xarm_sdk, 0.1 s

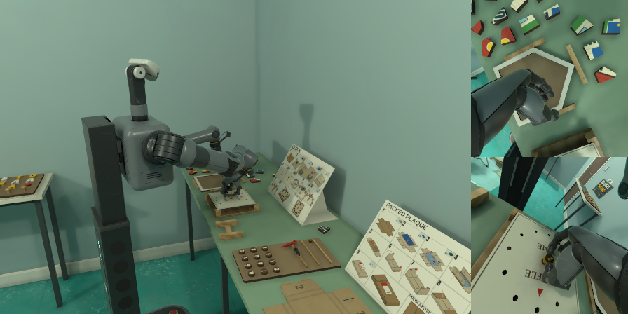R 498 103 51, 1 1 -100, -90 44 -1, 8, tips 17 29 108, 25 61 108, 6 45 65, -13 42 58. L 600 356 108, 9 -71 -70, -8 -71 70, 29, tips 17 -24 124, 26 -69 125, 6 -70 125, -15 -70 121. Base. Camera -291 -1381 830, 46 83 -32, 87 -49 -2
right.set_servo_cartesian([498.3, 102.9, 50.8, -179.5, 0.7, -115.9])
right.set_gripper_position(67)
right.move_thumb(17.1, 28.5, 107.7)
right.move_index(25.2, 60.7, 108.5)
right.move_middle(5.6, 44.5, 64.7)
right.move_ring(-13.4, 41.9, 58.4)
left.set_servo_cartesian([599.5, 355.8, 107.8, 134.8, -6.7, 0.3])
left.set_gripper_position(257)
left.move_thumb(16.8, -24.2, 124.0)
left.move_index(25.5, -69.3, 124.7)
left.move_middle(5.6, -70.0, 124.5)
left.move_ring(-14.6, -69.9, 121.1)
base.move(0.0, 0.0, 0.0)

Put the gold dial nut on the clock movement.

right.set_servo_cartesian([498.5, 102.9, 45.5, -179.4, 0.7, -115.9])
right.set_gripper_position(33)
right.move_thumb(17.3, 30.1, 107.0)
right.move_index(25.2, 56.0, 106.0)
right.move_middle(5.6, 44.6, 64.6)
right.move_ring(-13.2, 41.1, 59.0)
left.set_servo_cartesian([599.5, 355.6, 107.9, 134.8, -6.7, 0.3])
left.set_gripper_position(255)
left.move_thumb(16.9, -24.3, 124.0)
left.move_index(25.9, -70.0, 124.7)
left.move_middle(5.6, -69.9, 124.5)
left.move_ring(-14.9, -69.9, 121.1)
